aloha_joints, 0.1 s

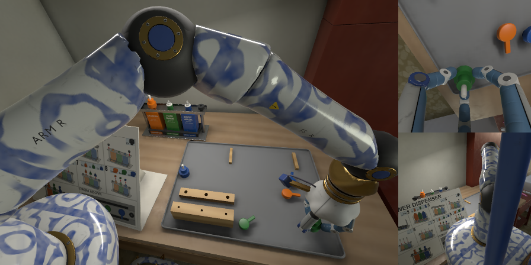R joints 42 66 -43 74 48 57 -43, 294 -520 59, 0 0 -100, 64 -77 1, 29, tips 0 -23 146, 19 12 146, -20 11 146. Torso joints 574. Base. Camera 77 -324 538, 71 21 -68, 20 -98 -9
[0.733, 1.158, -0.744, 1.299, 0.835, 0.994, -0.749, 0.21, 0.000, -0.023, 0.146, 0.019, 0.012, 0.146, -0.020, 0.011, 0.146, 0.574, 0.000, 0.000, 0.000]

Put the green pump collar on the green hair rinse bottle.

[0.622, 1.048, -0.695, 1.444, 0.759, 0.928, -0.981, 0.11, 0.000, -0.011, 0.141, 0.004, 0.002, 0.138, -0.006, 0.003, 0.139, 0.574, 0.000, 0.000, 0.000]
